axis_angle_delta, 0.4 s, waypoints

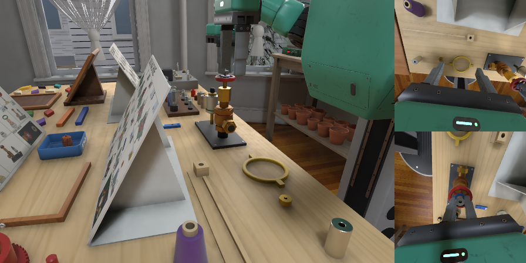R 381 -128 226, -1 0 -100, 92 38 -1, 19. L 442 104 271, 0 0 -100, 0 -100 0, 74. Base. Camera 607 578 344, -18 -90 -40, -98 20 0

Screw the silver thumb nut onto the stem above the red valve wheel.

right position: 0.0 0.0 0.0; rotation: -0.01 -0.01 1.00 7.3; gripper: 3.1
left position: 0.0 0.0 0.0
base: 0.0 0.0 0.0
